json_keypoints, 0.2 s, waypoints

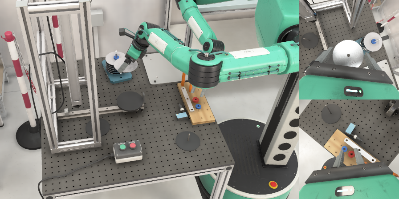R 399 123 80, 25 43 -87, 86 -50 0, 34. L 724 53 182, 48 -13 -87, -25 -97 0, 104. Base. Camera 651 1314 1231, -2 -70 -71, -100 -1 4
{"right": {"points": [368.9, 71.6, 184.8, 375.4, 136.3, 80.5, 421.9, 109.3, 80.4]}, "left": {"points": [666.5, 68.0, 285.6, 708.7, -6.9, 181.5, 740.2, 112.7, 181.8]}, "base": [0.0, 0.0, 0.000]}

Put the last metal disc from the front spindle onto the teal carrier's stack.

{"right": {"points": [357.2, 86.1, 164.6, 362.5, 151.7, 60.7, 409.5, 125.4, 60.5]}, "left": {"points": [681.7, 18.9, 296.6, 722.8, -53.9, 192.5, 755.5, 58.5, 192.7]}}
